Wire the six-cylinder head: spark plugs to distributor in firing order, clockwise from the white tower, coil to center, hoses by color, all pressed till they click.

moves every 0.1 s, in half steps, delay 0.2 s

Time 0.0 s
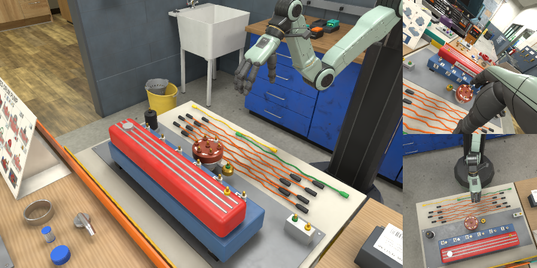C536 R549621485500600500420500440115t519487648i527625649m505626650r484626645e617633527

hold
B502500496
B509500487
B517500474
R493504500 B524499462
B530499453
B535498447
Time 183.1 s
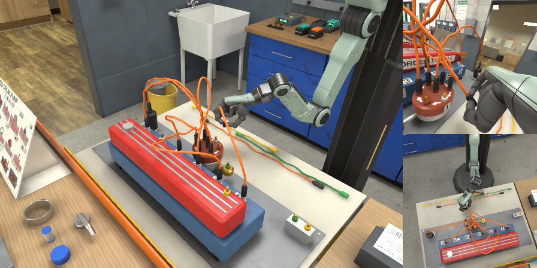C536 R521668491458584466417479552002t520541628i525571632m508554575r486552567e629684534

R505462468442522517500
R484472463453518514500m500500501
R449492459475510507500
R436508463492502502500t508528483i506472478
R451514477t507524486i505475482m500500499
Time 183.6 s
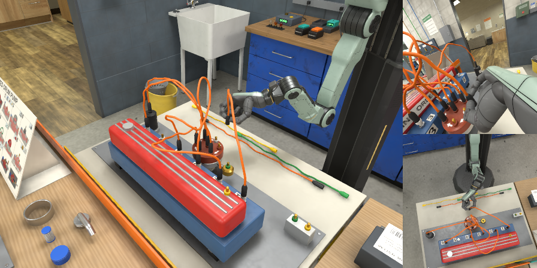C536 R518657479438553442432500573002t520541628i525571632m508554576r486552567e631684532

R476512489i505474481
Rt508528482i506472478
hold
Rt507525485i506475481r500500499
Rt506521488i504478485m500501498r500501498
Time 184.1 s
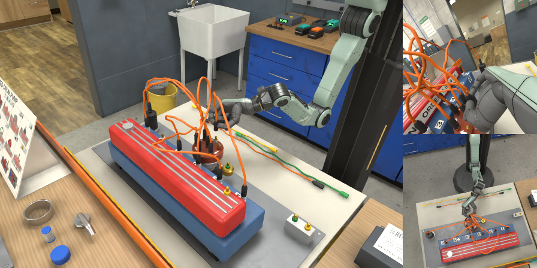C536 R511660476438552441432500573002t521541628i525571632m508554575r486552567e627682530

Rt505517491i504482488
Rt503514493i503486491
Rt501514493m500500501r500500501
hold
hold
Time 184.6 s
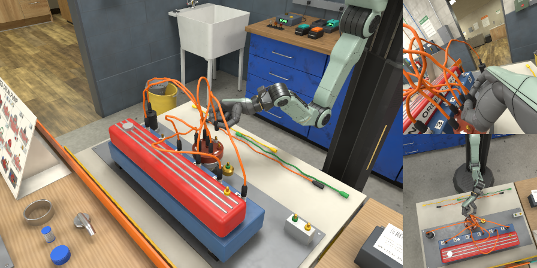C536 R511660476438552441431500573003t525540629i524570630m508555573r486553565e627682530

Ri503487492m500499502
hold
hold
hold
hold
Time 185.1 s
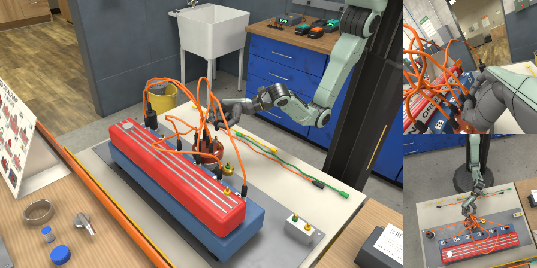C536 R511660476438552441431500573003t525540629i526570630m508554576r486553566e627682530

R500512500499502506500
R500524500496500511500
R502532501497500510500t501516492i501485491r500499501
R502534501498502508500t501514493i501486492
R501528498498506503500
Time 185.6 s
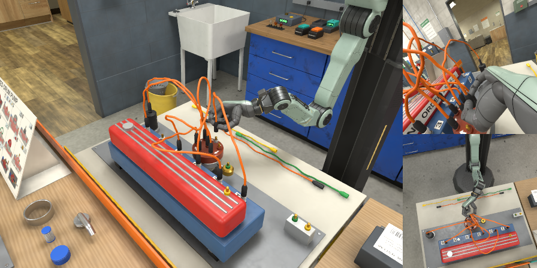C536 R511663476435548441432498573003t524540629i526570630m508554576r486553566e631684533

R501520498499508502500
R500512500499496502500
R499512502500484500500
R499514502501494503500t501516492i503485491
R499516497500510504500t502519490i504482489
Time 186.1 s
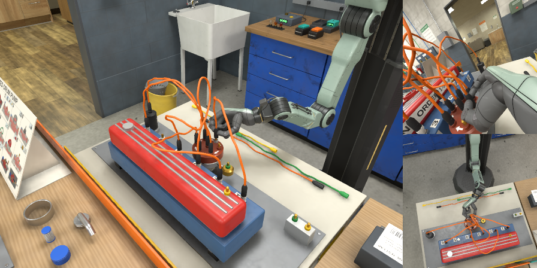C536 R511668476434545440432496573003t524540629i524570630m508554576r486552567e634685535

R500512496501512503500t502522488i505480487
Rt502525486i505477485
Rt503528483i506475482
Rt503530481i507472480
R499510497500500500500
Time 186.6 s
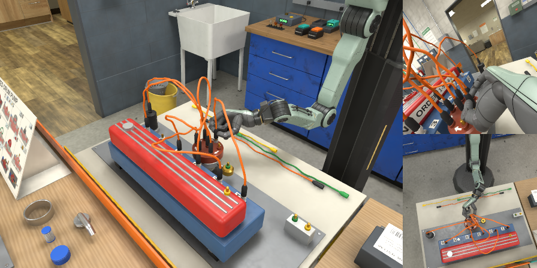C536 R511669476430543443434494575003t525540629i524570630m508554576r486552567e634685535

R497516498499492506500
R497524498498488511500
R497526498499506509500
R498528496501524505500
R499526495501508503500
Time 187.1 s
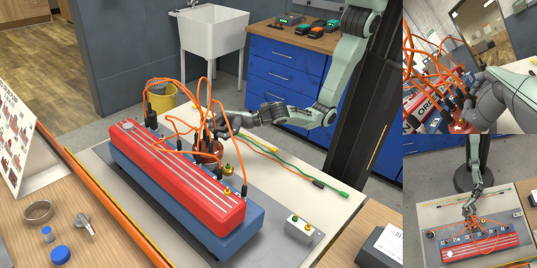C536 R510671476429538441434490574002t527541629i524570630m508554576r486552567e637685537

R496526495501480498500
R494526499501466498500
R497526498501472498500
R498522496501500498500
R499520495501526498500
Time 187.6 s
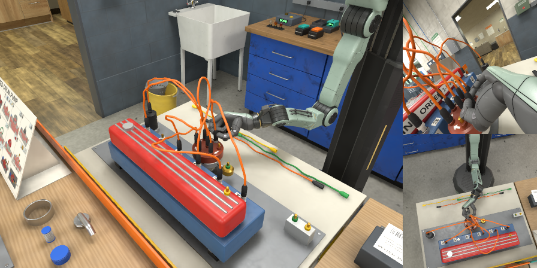C536 R510672476434537434426488567002t527541628i524570630m508554576r486552567e639686540

R499520495501536498500
R499520495499528497500
R497520498499500497500
R494522499501476498500
R494522499502466497500
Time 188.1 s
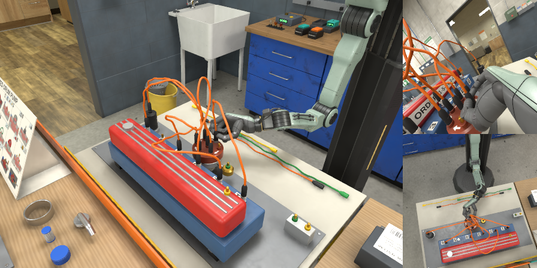C536 R510672476424536446439489579001t526542628i524570630m508554576r486552567e637685536

R497518498501480494500
R499512497502510489500
R501504498501522487500
R503498499499514490500
R502496501499504495500
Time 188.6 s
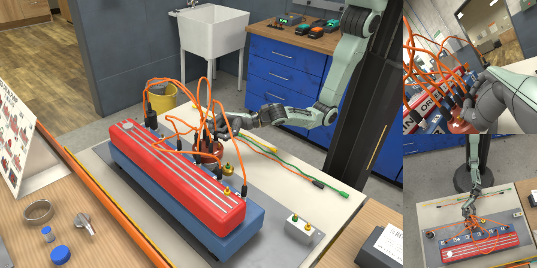C536 R510672476431540439431491572001t527541628i524570630m508554576r486552567e637686537

R502496501
hold
hold
Rt500516492i503484491
Rt501500500i500499500
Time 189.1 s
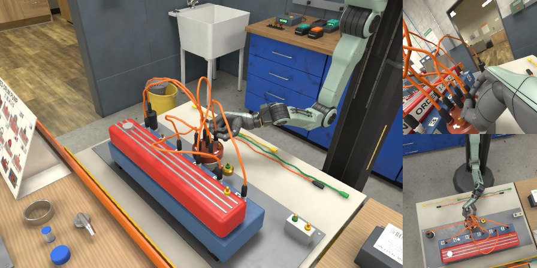C536 R510672476430541441433493574001t526541629i524570631m508554576r486552567e636685536

Rt500499500i500501500
hold
Rt501500499
Rt501499499i500500499
Rt501495499i500505499m500500501r500500501
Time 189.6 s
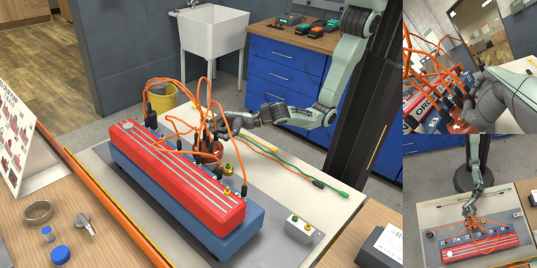C536 R511671476431541441433493574005t526539629i524572631m508554576r486552567e636685536

Rt498494500i499507499m500499506r500498505
Rt497496500m500498509r500497508
Rt497500500i500502500m500498509r500497508
R504496505t498501500i500499500m500500507r500499507
R510488510m500500505
R532474521r500500503
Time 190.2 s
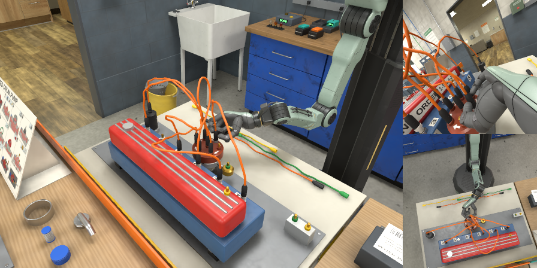C536 R511671476431542441433493574011t523535628i523578630m508552586r486548577e636685536

R563458531m500500502
R576456544507498500500
R574464556518492497500
R547482559531486495500
R505506556541482493500
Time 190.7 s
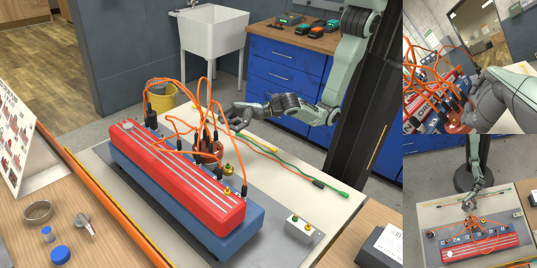C536 R525663485432544442432491573010t523535628i523577630m508552589r486548579e646687543

R479522553546478492500
R472526553548478493500
R473524556550476494500
R474524557550476494500
R473526558549476496500
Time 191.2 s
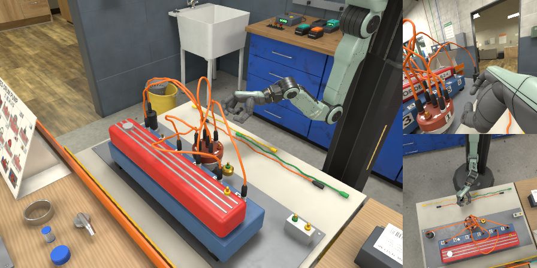C536 R524668502447573456417469547010t523535628i523577630m508552589r486548579e645687545

R472526557550474494500
R473526558550472494500
R472526560550472494500
R471528562550470494500
R470528564551468495500
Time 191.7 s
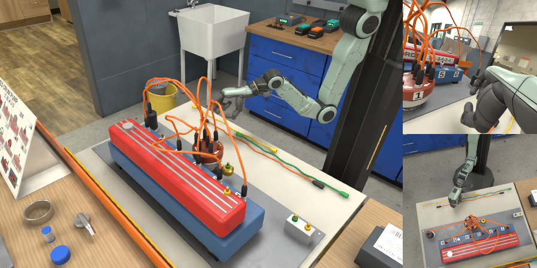C536 R518675518459589479409461511010t523535628i523577630m508552589r486548579e637686546

R469530565551468495500
R468530567551466495500
R470530568552464493500
R471528566552464493500
R471528566551464495500
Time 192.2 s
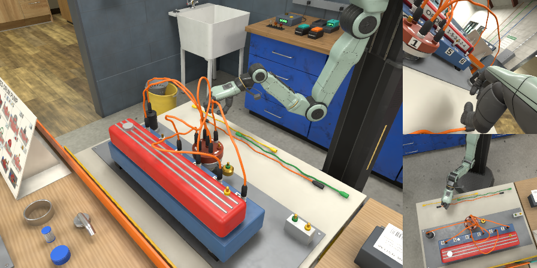C536 R509684540466593516412474461010t523535628i523577630m508552589r486548579e626684549

R471528562547466495500
R479522548537474496500
R488512530524482498500
R495506513513492498500
hold
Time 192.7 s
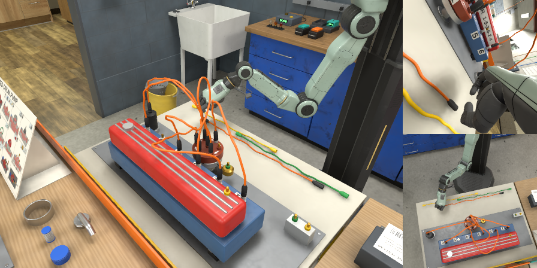C536 R503690554462584539425497434010t523535628i523577630m508552589r486548579e619682552

hold
hold
R500512500
R500528500
R501544498498498499500
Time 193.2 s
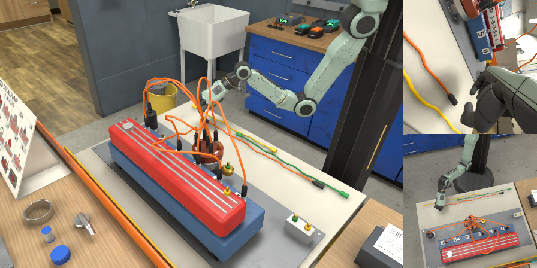C536 R502691555462583541427500432010t523535628i523577630m508552589r486548579e619682551

R501552498
R500548500
R500540500
R503528499
R503516499t500501500i500499500
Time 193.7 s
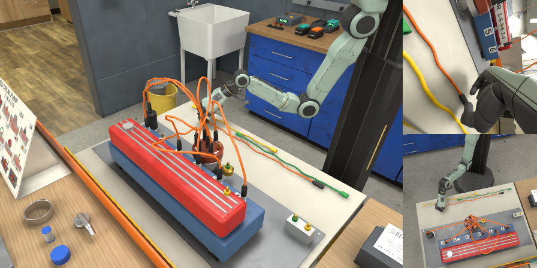C536 R502702555462584540427500432010t523535628i523577630m508552589r486548579e623683551

R500506500t500505500i501495500
R498504499
Ri501495500
R500504500i500496500
Rt500496500i499500500
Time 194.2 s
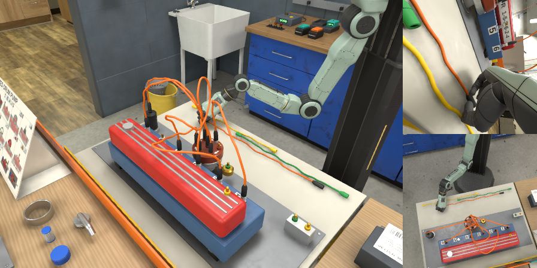C536 R502706555462583540427500431004t523539628i524573630m508552589r486548579e624683551

Rt501508495i502490495m500500498r500500499
Rt502521488i504481488m500500496r500500496
Rt504529483i506474482
R502500501m500500496r500500496
R502486501t504529482i506472481m500500496r500500497
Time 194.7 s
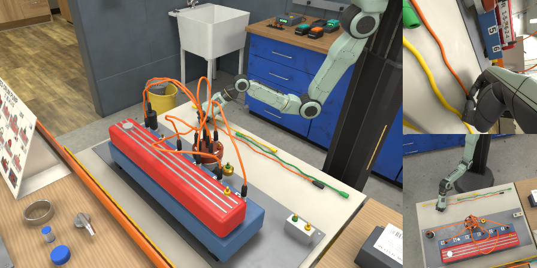C536 R502706555462583540427500432002t523540627i525571629m508552587r486548577e624683551

R500464500498500499500t504528483i506473482m500500496r500500497
R498434496496502500500t503525486i505476485m500500496r500501497
R495418488491506499500t502521488i504480487m500500496r500501497
R485424466474516497500t502517491i504483490m500500496r500501497
R475440447457524494500t502519490i504482489m500500497r500501497
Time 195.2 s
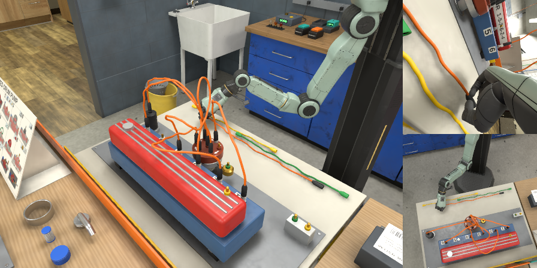C536 R502696555463584538426498432002t523540629i524570631m508552581r486549572e619682552

R471452437448528493500t503522487i505479486m500501497r500501497
R472456436448530493500t503525485i505477484
R471454435448528493500t504527483i506474482m500502498r500501498
R472454436447528492500t505530480i507472479r500502499
R472456436445528491500
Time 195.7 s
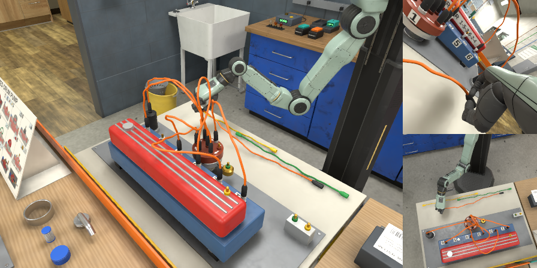C536 R495680536474596504411478460003t522540629i525570631m508554576r486550568e607677550

R472458433447528492500t505532479i507470478
R472456433447528492500
R471456435447528492500
R471456435445528491500
R471456435445528491500
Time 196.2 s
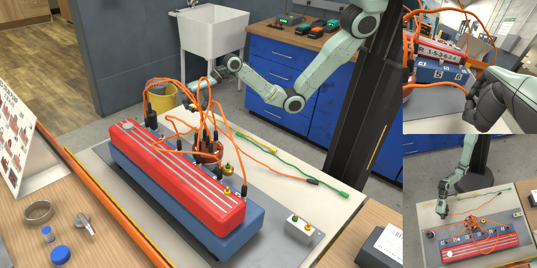C536 R488669518477591466404474495003t522541629i524571631m508555575r486552567e601673547

R469454434445526491500
R469454434446526490500
R465452432448524491500
R459458430451522493500
R452476426466516494500t505529481i507472479
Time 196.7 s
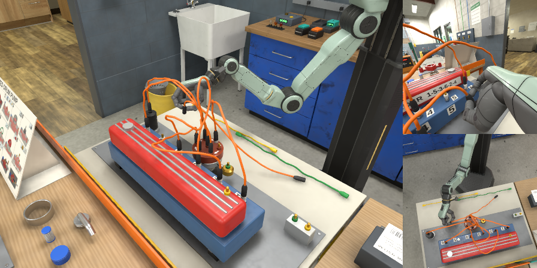C536 R478654496471563428405492532003t522541629i524571631m508555575r486552567e596669541

R446496425483508497500t505531479i507469476
R444508429
R451516437t506531479
R467516458
R481514477
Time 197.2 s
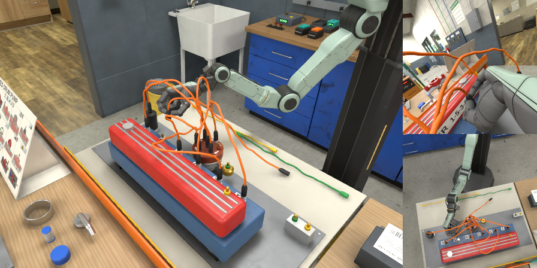C536 R463652476467551421408501539002t521541629i525571632m508555575r486552567e587661532

R492508493
hold
Rt507529481i507470477
Rt506526485i505473481m500500499r500500499
Rt506522488i505476484m500501497r500501497
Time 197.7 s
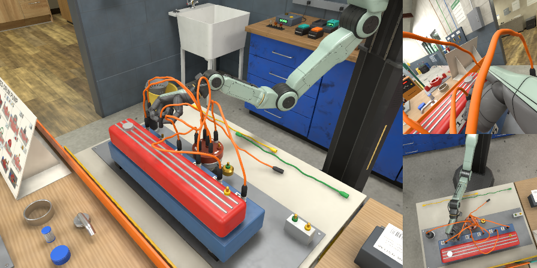C536 R461653473466551421408500539002t521541629i525571632m508555575r486552567e586659530

R500500500t505518490i504480487
Rt504515493i503483490m500500499r500500499
Rm500499502r500500501
hold
hold
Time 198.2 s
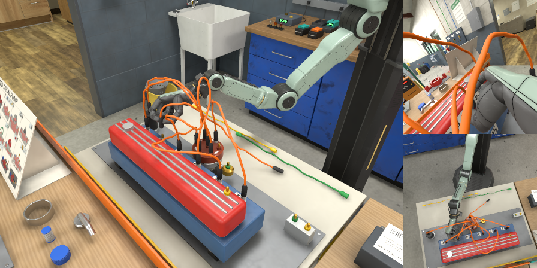C536 R461654473466551421408500539003t522540629i525570632m508555573r487552565e586659530

R500506500499500497500
R500518500499500495500
R500528500498500492500
R499536502500500493500m500500501r500499501
R499532502500502496500
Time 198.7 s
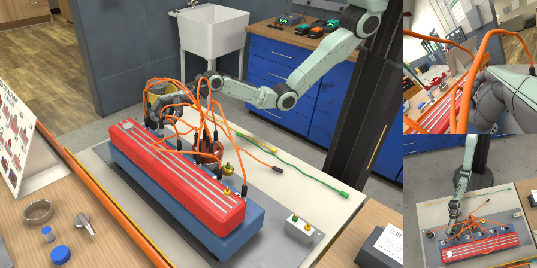C536 R461656473468551421408503539003t522540629i525570632m508554575r486553566e586659530

R500522500499508497500
R501516498500502500500t504519490i503481487
R501512498500486500500t504516493i502484490
R500512500499490502500
R500518500498508503500t504519490i503481487
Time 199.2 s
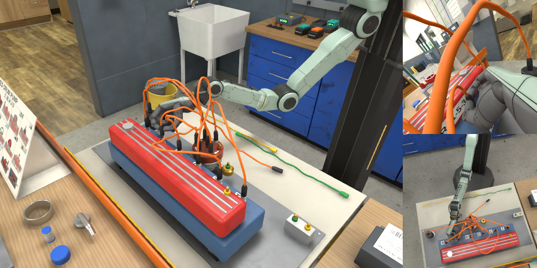C536 R461663473470552420407505537003t522540629i525570631m508554575r486552567e586660531

R500514496498512503500t503522488i502478485
R500510496499506502500t503525486i503476483
R500512496t504528484i505474481
Rt505531481i506471478
Rt505532479i507470477
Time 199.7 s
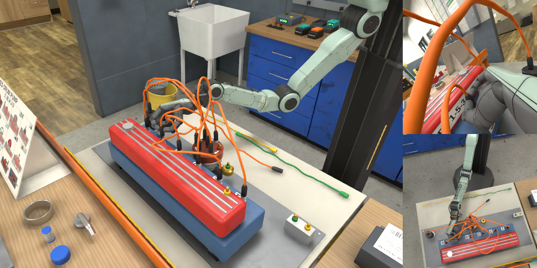C536 R460663473465550421409503542003t523540629i525570631m508554575r486552567e588662531

hold
hold
R500518496498492508500
R499526495497488517500
R500530496497504512500
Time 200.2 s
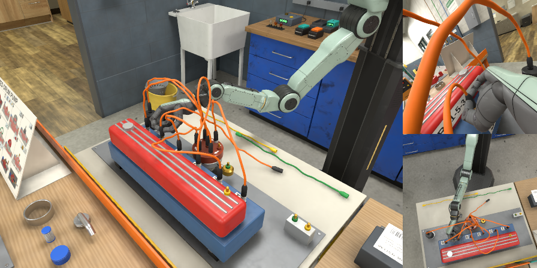C536 R460664473465548419408500540003t524540629i524570631m508554575r486552567e589662531

R500526496497522505500
R501528494499518502500
R500528493500496500500
R497530494501476498500
R496530495499470497500t502531479i507471479
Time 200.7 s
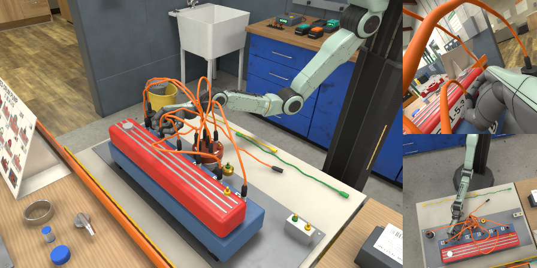C536 R460665473456543421411493546002t526541629i524570631m508554575r486552567e592665531

R499528495499472497500
R501528494502492497500
R502528492500514496500
R502528492500526496500
R502528492500530496500
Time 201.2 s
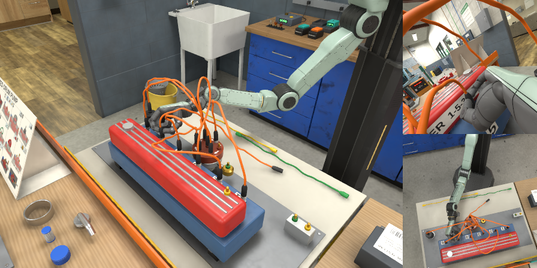C536 R460665473466543416406493534002t527541629i524570630m508554575r486552567e590663533

R502528492500526496500
R500528493502504497500
R500528493502482497500
R497530494500472496500
R497530494500470496500
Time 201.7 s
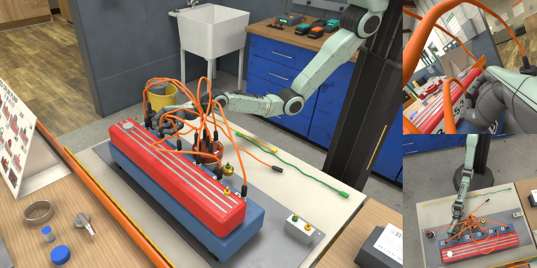C536 R460665473456543421411493545002t527541629i524570630m508554575r486552567e592665531

R499526495500480496500
R503522495503502490500
R505518496504520489500
R504510498503518490500
R504504500502508492500
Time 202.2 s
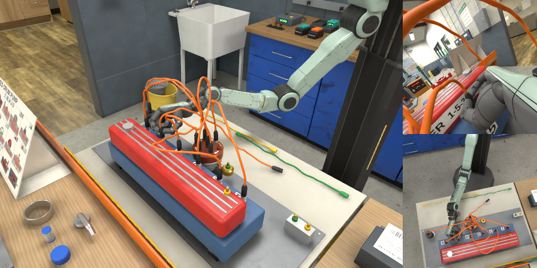C536 R460665473467545417406495535002t526541629i524570630m508554575r486552567e590663532

R503504502
R503504502502500497500
hold
hold
R502514497496492514500
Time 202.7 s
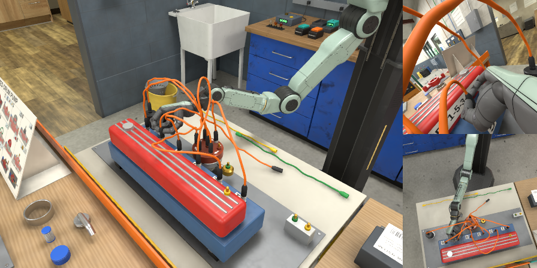C536 R460665473463548420409498541002t525541629i524570631m508554575r486552567e590663531

R500522493494488527500
R500526496495502520500
R499528495498516508500
R497530494499522502500
R498532492500514500500
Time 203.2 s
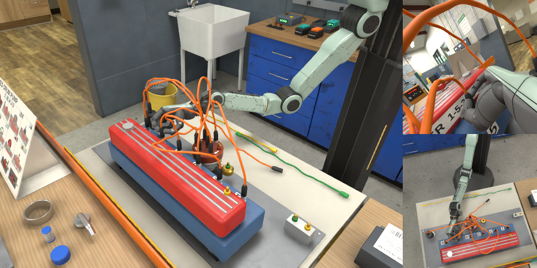C536 R460665473457539418410485540002t527541629i524570631m508554575r486552567e594666532

R497532494500496500500
R497532494501484498500
R496532495500480496500
R497532494500478496500
R498532492502476497500
